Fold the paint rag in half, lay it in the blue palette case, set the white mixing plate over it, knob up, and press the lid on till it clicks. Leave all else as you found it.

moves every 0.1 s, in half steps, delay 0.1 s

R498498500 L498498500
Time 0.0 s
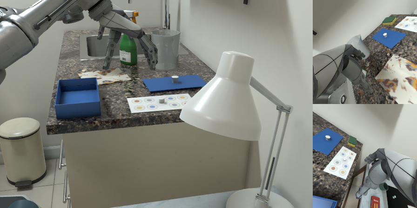C524 R485569471500600500600500507104t509490633i525612635m507613635r489613631e414550402 L463575581500600500400500493104t509510633i525388635m506387635r489387631e403561654

B497496500
B490486500
B481473500
B474463501
B471458501
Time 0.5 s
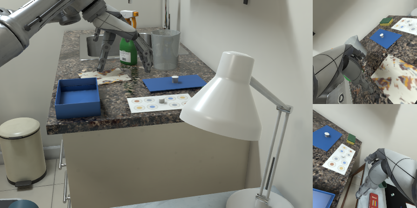C524 R479569461500600500600500507104t509490633i525612635m507613635r489613631e408550391 L457575571500600500400500493104t509510633i525388635m506387635r489387631e396561643

B472460500
B477468500
B485479500
hold
hold
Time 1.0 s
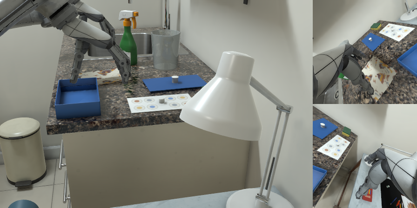C524 R469569445500600501600500507104t509490633i525612635m507613635r489613631e399550377 L447575554500600500400500493104t509510633i525388635m506387635r489387631e387561628

hold
hold
hold
R492502527502496500500t500502501i500498501m500498500r500498500 L494500509498496500500t500498501i500502501m500502500r500502500
R493508562502490500500t501505501i500494501m500494500r500494500 L495508523496492499500t501494501i500506501m500506500r500506500
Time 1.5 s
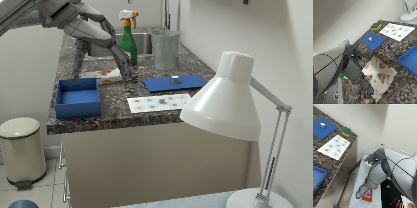C524 R469570448500600501600500508104t509491633i525612635m507612635r489613631e400551378 L447575556500600500400500492104t509509633i525388635m506388635r489387631e387561629

R492512592502486500500t501508500i500491500m500491500r500491500 L496512530497492497500t501492500i500509500m500509500r500509500
R489514606504484501500t502510500i500493499m500490500r500490500 L494510529497492497500t502490500i500507499m500510500r500510500
R486514610504482499500t502510500i500495498m500490500r500490500 L492510529494490499500t502490500i500505498m500510500r500510500
R485514609504482499500t502510500i500495499m500490500r500490500 L492510529494490499500t502490500i500505499m500511500r500510500
R485514609506482501500t502510500i500493500m500489500r500490500 L493514531495488497500t502490500i500508500m500511500r500510500
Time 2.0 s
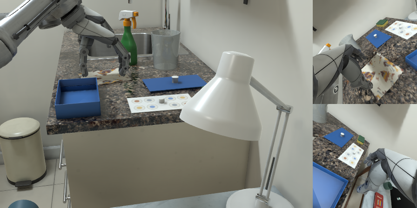C524 R467574476499600503597500523076t511506634i525599635m506597635r489597631e411553392 L446579564502600495401501483075t511494634i525401635m506404635r489403631e380564634

R486516610506484501500t502510500i500491500m500489500r500489500 L493516533495488497500t502490500i500509500m500511500r500511500
R488516610506484499500t501509500i500490500m500495500r500495500e537524576 L492516535495488497500t501491500i500510500m500505500r500505500
R486516610506482499500t501504500i500495500m500495500r500495500 L493518533495488497500t501496500i500505500m500505500r500505500
R486516610504482499500t500503500i500495500m500496500r500497500 L495520522496490499500t500497500i500505500r500503500
R487514608504482499500i500498500m500499500r500497500 L496520509498494500500i500502500m500502500r500503500
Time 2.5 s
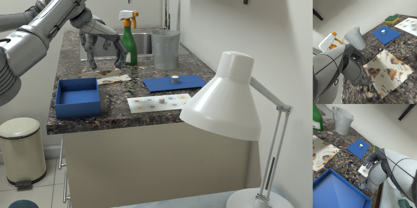C524 R464579506497600507592500539054t513517634i525587635m506585635r489586631e421557413 L445584572505599490404502473053t513483634i525413635m506415635r489414631e372567640

R487514608506482499500t500511499i500493500m500497500 L499522506498496500500t500490499i500507500m500503500
R487516608506484499500t500501500i500498500m500499500 L499522504498496500500t500499500i500502500m500501500
R487518606506484499500t500505500i500496500m500497500e514524585 L500520502t500502500
R487524599506484499500t499495500i500501500m500501500 L500520500500498498500m500499500
R487534577504488499500m500501500 L501518496
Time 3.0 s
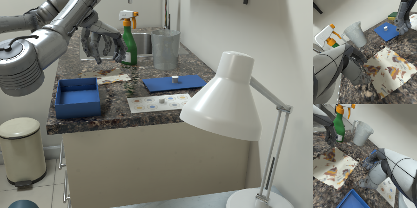C524 R461584536495599510585499553045t514522634i525582635m506582635r489584631e425560436 L446591574506599489405502470048t513481634i525417635m506417635r489415631e370571641

R489542553504494499500 L500516492
R489544530 L500514490
R492540519 L500514492
R494526509 L501508496
R495512503 L498504498
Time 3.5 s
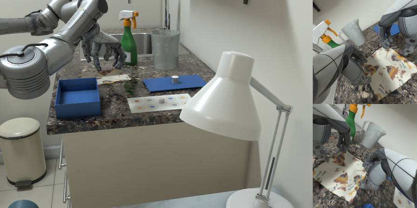C524 R459595546495599511583498555050t513518634i525583635m506584635r489584631e425566442 L446595572506599489405503470049t513482634i525416635m506416635r489415631e371574640

hold
hold
L498498498
hold
L498498498
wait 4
R497496497 L497496495
hold
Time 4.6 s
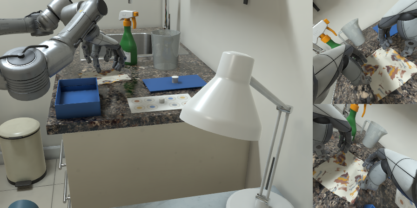C524 R459595546495599512584498555050t513518634i525583635m506584635r489584631e425566442 L446595572506599489405503470049t513482634i525416635m506416635r489415631e371574640

L497496497
R497498497
hold
R497502497 L498502498
R497520497 L497520497
R497540497 L497540497
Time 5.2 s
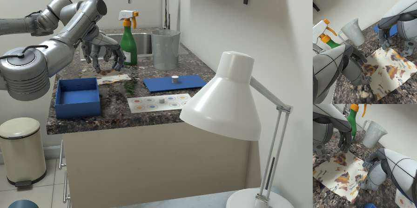C524 R458597546495599512584498555050t513518634i525583635m506584635r489584631e425567442 L446597572506599489405502470049t513482634i525416635m506416635r489415631e370575640

R498540498 L498538498
R498528498 L498528498
R497520497 L497522497
R497516497 L497518497
R498508498
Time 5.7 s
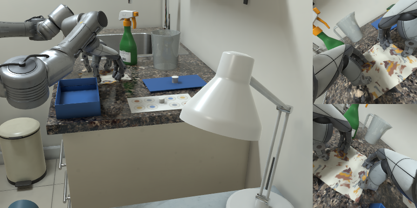C524 R458605545495599512584498555050t513518634i525583635m506584635r489584631e425572441 L446605572506599489405502470049t513482634i525416635m506416635r489415631e369580640

R498502498 L498500498
hold
Rt500500501
L498500498
R498506498 L498504498
R498508498 L498506498t500501501
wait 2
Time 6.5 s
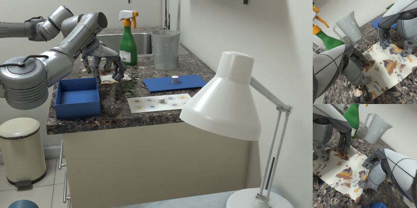C524 R458605545495599512583498555049t513519634i525583635m506584635r489584631e425572441 L446605572506599489405502470049t513481634i525416635m506416635r489415631e369580640

Rt501503500i500497500m500497500r500496500 Lt500497500i500503500m500503500r500504500
Rt501505500i500495500m500495500r500495500 Lt501495500i500505500m500505500r500505500
Rr500495500 Lm500505500r500505500
R500508500t501505500i500495500m500495500r500495500 Li500505500m500505500r500505500
Rt501505500i500495500m500495500r500495500 Lt501496500i500504500m500505500r500505500
Rt501505500i500495500r500495500 Lt501495500i500504500m500505500r500505500
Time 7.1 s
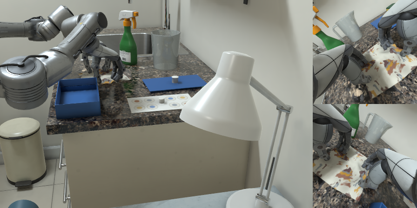C524 R458605545495599511583498555041t514521634i525577635m506578635r489577631e425572441 L445605572506599489405502470040t514479634i525423635m506423635r489423631e369580640

Rt501506500i500495500m500496500r500495500 Li500504500m500505500r500505500
Ri500495500m500496500r500495500 Lt501495500i500504500m500505500r500505500
Rt501506500i500495500m500496500r500495500 Lt501495500i500504500m500505500r500505500
Rt501506500i500495500m500496501r500495500 Lt501495500i500505500m500505500r500505500
Rt501507500i500495500m500496501r500495500 Lt501495500i500505500m500505500r500505500
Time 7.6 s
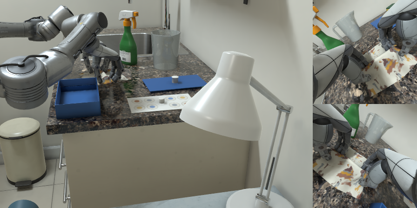C524 R458605545495599511583498555029t514525635i525569635m506571635r489569631e425572441 L445605572506599489405502470028t515474634i525429635m506431635r489431631e369580640

Rt501507500i500495500m500495500r500495500 Lt501495500i500505500m500505500r500505500
Rt501507500i500495500m500495500r500495500 L500506500500500500500t501495500i500505500m500505500r500505500
Rt501506500i500495500m500495500r500495500 Lt501495500i500505500m500505500r500505500
Rt501507500i500495500m500495500r500495500 Lt501495500i500505500m500505500r500505500
Rt501506500i500494500m500495500r500494500 Lt501495500i500505500m500505500r500505500
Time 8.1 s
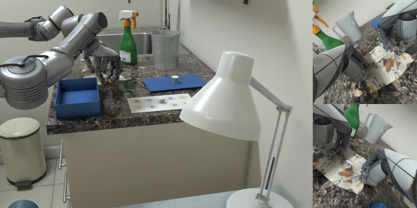C524 R458605546495599512583498555012t516534635i525561636m507563635r489561632e425572441 L446605572506599489405502470014t516468634i525437635m506438635r489439632e369580640

Rt501506500i500494500m500496501r500494500 Lt501495500i500505500m500504500r500505500
Rt501506499i500494499m500496500r500494500 Lt501495500i500505500m500504500r500506500
Rt501506499i500494498m500496500r500495500 Lt501495500i500506500m500504501r500506500
Rt501506500m500496501 Lt501495500i500506499m500504500
Rt500501500m500496501 Lt501495500m500504500
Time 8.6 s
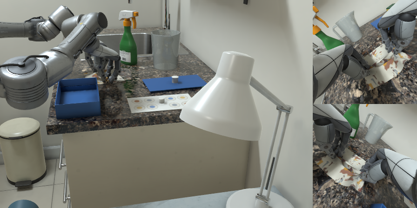C524 R458605546495599512583497555000t517540635i526554636m507557635r489552632e425572441 L446605572506599489405502470000t517461635i525445636m507445635r489448632e369580640

Rm500495500 Lt501494500m500504500
Rt501509497i498497499m500498499 Lt501493498i499504499m500501500
Rt502520494i497492497m499497498 Lt502482494i497510496m499505498
Rt504530488i496486494m499494496 Lt503471488i495516493m499509496
Rt504532486i496483492m499492496 Lt504468486i495517492m499510495
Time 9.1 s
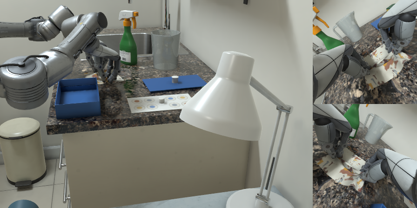C524 R458605546495599512583497555000t517542635i526555636m507555635r489551632e425572441 L446605572506599489405503470000t517460635i526449635m507446636r489449632e369580640

R499500496t504531486 L498500500t504468486i494515493
R499486496t504531486e500502502 L498484498t504468486i493513494
R501472496t504530486 L498470498t504468486i494514493
R498464498t503527489i501483493m500494497 L497464497t503471488i495513494m499509496
R497472497t502519493i503487495m500496498 L494472499t502480493i496509496m499506497
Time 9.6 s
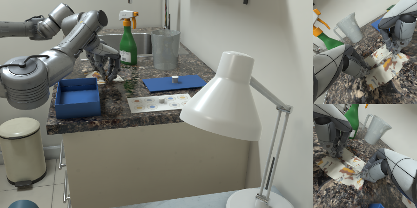C524 R459602546495599512584498555000t517543635i520557636m506555635r489551632e425570441 L446601572506599489405502470000t517458635i527448635m507446636r489449632e370577640

R497486497t502515495i503490497m500497499 L496486499t502484495i497508497
Rt502515495 Lt502484494m499506497
Rt502515495 Lt502484494
Rt502516494i497491496 Lt502484494
Rt502516494 Lt502484494
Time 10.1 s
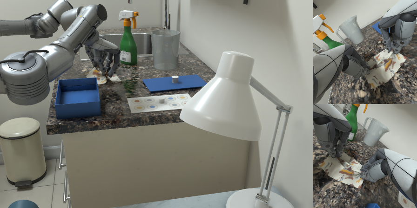C524 R458599546495599512584498555000t517542635i526555636m507555635r489551632e425569441 L446599572506599489405502470000t517459635i525447635m506447636r489449632e370577640

Rt502516495 Lt502484495
Rt502515495 Lt502483495
Rt502515495m499495498 Lt502483495
Rt502515495i498489496 Lt502484494
Rt502515495 Lt502484494
Rt502515495 Lt502484494
Rt502515495 Lt502483494
Rt502515495 Lt502483494
Rt502515495 Lt502483494
Rt502515495 Lt502483494
Rt502515495 Lt502483494
Rt502515495 Lt502483494
Rt502515495 Lt502483494
Rt502515495 Lt502483494
Rt502515495 Lt502483494
Rt502515494 Lt502483494
Rt502515494 Lt502483494
Rt502515495 Lt502483494
Rt502515495 Lt502483494
Rt502515495 Lt502483494
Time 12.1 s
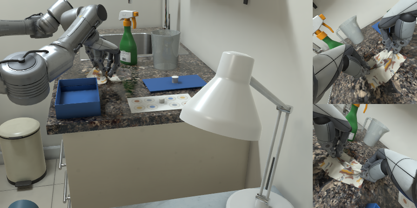C524 R458599546495599512584498555000t517543635i525557636m506556636r489551632e425569441 L446599572506599489405502470000t517459635i525447635m506447636r489449632e370577640

Rt502515495 Lt502483494
Rt502515495 Lt502483494
Rt502515495 Lt502483494
Rt502515495 Lt502483494
Rt502515495 Lt502483494
Rt502515495 Lt502483494
Rt502515495 Lt502483494
Rt502515494 Lt502483494
Rt502515494 Lt502483494
Rt502515495 Lt502483494
Rt502515495 Lt502483494
Rt502515495 Lt502483494
Rt502515495 Lt502483494
Rt502515495 Lt502483494
Rt502515495 Lt502483494
Rt502515495 Lt502483494
Rt502515495 Lt502483494
R498496498t502515495 L498496498t502483494
R498478498t502515495 L498478498t502483494
R498456498t502515495 L498456498t502483494
R497442497t502515495 L497442497t502483494e511464498
R495438495t502515495 L497438495t502483494
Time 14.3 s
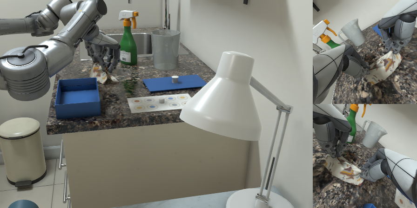C524 R458592545495599512584498555000t517543635i525557636m506556636r489551632e425564442 L446592572506599489405502470000t517459635i525447635m506447636r489449632e371572640

R495432485500502502500t502515495 L497432487500502502500t502483494
R494428472497504505500t502515495 L497428475499506506500t502483494
R489436448496508507500t502515495e499468477 L496436452498508508500t502483494
R483452427498510508500t502516494e498486454 L493450429496510507500t502483494e546450465
R481472408498510508500t502516494 L490472412496510507500t502483494e547454463
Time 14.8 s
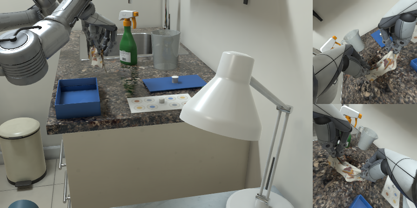C524 R456576535491599511586502550000t517543635i525557636m506556636r489551632e425555436 L445575562500599487403497475000t517459635i525447635m506447636r489449632e381560634

R479490399496508509500t502519493i497487495m500494497 L486486405498510508500t502481493i497510496m500506497e548456457
R477498399496508509500t502522491i497485494m500493496 L487496401498510508500t503478492i496512495m500507497e551466452
R477500399496508509500t503525490i496484494 L488498403496510507500t503475490i496513494m500508496
R479500399496510509500t503527488i495483493m499492496 L486498403496510507500t503472488i496515493m499509495e549474445
R479500399496510509500t504530486i494482492m499491495 L486500403496510509500t504470487i495517492e546468440
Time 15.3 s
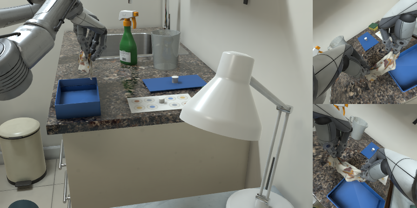C524 R450574508485598510590510543000t517543635i525556636m506556636r489551632e421556414 L442574536492599486402489484000t517458635i524446636m507447636r489449632e394551620

R477500397496508509500t504530486 L486498403496508507500t504469486i496518492m499510495
R477498399496508509500t504530486i494482492 L486500403496508507500t504469486i496519491
R482500412496508509500t503529486i491485493m500490495 L490500416496508507500t504469486i495518492
R485500429496506507500t503529487i492484493 L492498433497508505500t504469486
R489500457497504505500t503529486i496480491 L494498460t504469486
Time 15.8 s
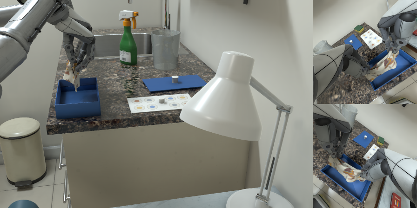C524 R445574482479597509592517535000t518545634i523558637m507556635r489551632e412557394 L438574511483597484402482492000t517458635i525446636m508447636r489449632e406547602

R493498484t503529487i497479491 L495498485t504469486
R497498497t503523490i498482493m499492496 Lt504469486
Rt501515495i497488496m499494498 Lt503471487i496518492m498509495
Rt501514495i496489496m499495498 Lt502479492i497513494m498507496
Rt502517494i496488495m499494497 Lt502479492
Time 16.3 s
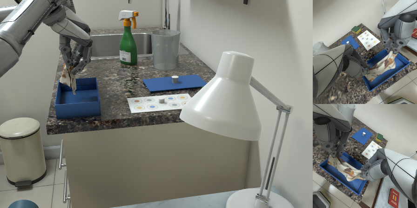C524 R444574481478597508592518535000t517544635i526557637m507556636r489551632e411557392 L438574510483597484402482492000t517458635i524446636m507446636r489449632e407547600

Rt502520492i496486494m499493496 Lt503476491i497515494m499508496
Rt503523490i496484493m500492496 Lt503473489i497517493m499509495
Rt503525489i496482493m500491496 Lt503471487i495517492m499510495
Rt503528488i495481492 Lt503473488i495515493
Rt503529487m499490495 Lt504470487i498519492
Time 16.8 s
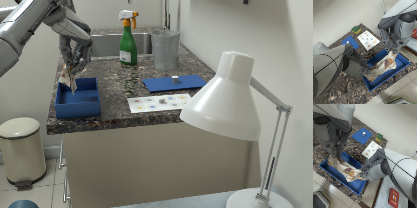C524 R444574481478597508592518535000t518545634i527556636m507556636r489551632e411556392 L438574510483597484402482492000t517457635i526446636m508446636r489449632e407547601

Rt502523490i495484493m499492496 Lt503474489i495516493m498509495
Rt502522491 Lt503474488m498511494
Rt503525489i499480492m499491496 Lt503471487i494510495m498512494
Rt503528487i495480491m500490495 Lt503471487
Rt503526489i493483493m500491496 Lt503474489i495509496m497510495
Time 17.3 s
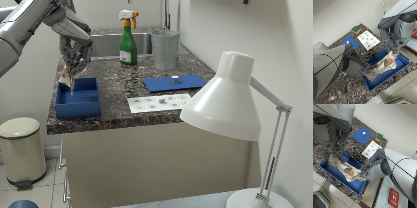C524 R444574481478597508592518535000t518545634i530554636m506556636r489551632e411556392 L438574510483597484402482492000t517456635i527452633m509445637r489449632e407547601

Rt502518493i493489496m500493497 Lt502482493i496505498m497508496
Rt502515494i496488495 Lt502485494i496504498
Rt502519493i499484494 Lt502482493i495506497
Rt502522491i496484494m499492496 Lt502479491i496509495m499510495
Rt503525490i496483494m499492496 Lt503475490i496511495m499510495
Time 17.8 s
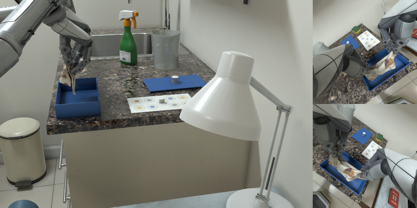C524 R444574481478597508592518535000t517544635i525556636m506555636r489551632e411556392 L438574510483597484402482493000t517456635i525450634m507445637r489449632e407547601

Rt503528488i496482492m500491495 Lt503473488i496513494m499511494
Rt504530486i494481492m500490495 Lt504470486i495513494m499512494
Rt502522491i496484494m500492496 Lt503477490i497510495m499509495
Rt503524490i498481493 Lt503475489i498513494m497509495
Rt502522491i495484494 Lt503477491i497512495
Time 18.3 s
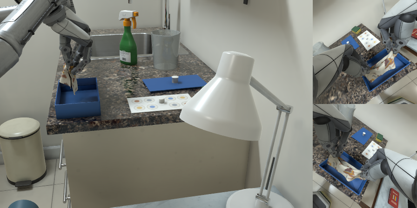C524 R444574481478597508592518535000t518545635i529554636m507556636r489551632e411556392 L438574510483597484402482493000t517456635i525449635m507445637r489449632e407547601

Rt502515495i494491497m499494498 Lt501486495i498507497m499507496
Rt502515495m499494497 Lt501486495
Rt502518493i495488495m499493496 Lt502483494i499511496m500508496
Rt502521492i495486495m499492496 Lt502480492i497511495
Rt503524490i495484494m499491496 Lt502478491i496513494m499510495
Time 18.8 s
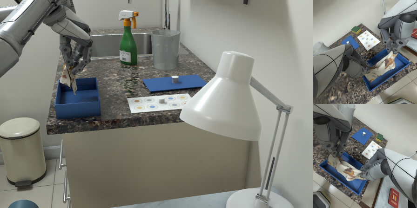C524 R444574481478597508592518535000t517544635i526556636m506556636r489551632e411556392 L438574510483597484402482493000t517456635i525449635m507446637r489449632e407547601

Rt503527489i495483493 Lt503475489i496513494
Rt503529487i494481492m500490495 Lt503472487i496515493m498511494
Rt504531486 Lt504469486i499517492
Rt504531486 Lt504469486
Rt504531486i493481492 Lt503471487i495515493
